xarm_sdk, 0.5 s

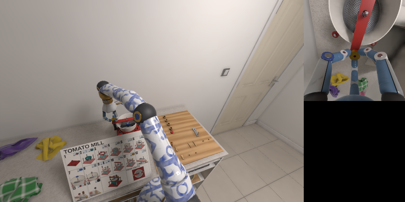R 602 237 1104, 0 1 -100, -95 30 1, 21, tips 0 -18 146, 17 10 146, -16 10 145. Base. Camera 25 125 1621, 78 -24 -57, -30 -96 0
arm.set_servo_cartesian([602.4, 236.7, 1103.7, 179.6, 0.7, -107.3])
arm.set_gripper_position(126)
arm.move_thumb(0.0, -17.7, 145.8)
arm.move_index(16.9, 9.5, 145.7)
arm.move_middle(-15.7, 9.7, 145.4)
base.move(0.0, 0.0, 0.0)

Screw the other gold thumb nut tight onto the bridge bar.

arm.set_servo_cartesian([602.3, 236.1, 1095.1, 179.7, 0.7, -107.3])
arm.set_gripper_position(34)
arm.move_thumb(0.0, -3.7, 138.8)
arm.move_index(-1.2, -0.6, 134.5)
arm.move_middle(-0.6, 0.5, 136.9)
